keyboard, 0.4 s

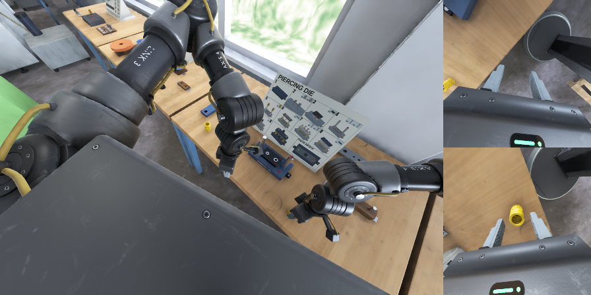R 289 615 88, 0 100 0, -88 0 -48, 54. L 28 524 235, 0 100 0, -28 0 -96, 54. Base. Camera 676, 0 85 53, 100 0 0

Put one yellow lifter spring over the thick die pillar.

R> f9
